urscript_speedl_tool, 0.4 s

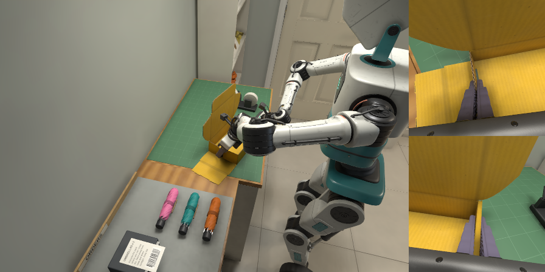R 179 819 1028, -69 54 48, 57 -1 82, 9. L 79 832 823, -31 92 24, 60 0 80, 3. Base. Camera 851, 1 66 75, 100 -1 0

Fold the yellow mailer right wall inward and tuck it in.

speedl(in_tool([-0.019, -0.002, 0.011, 0.00, 0.06, 0.00]), a=5) # right
rq_move(238) # right
speedl(in_tool([0.000, 0.000, 0.000, 0.00, 0.00, 0.00]), a=5) # left
rq_move(245) # left
set_base([0.000, 0.000, 0.000])
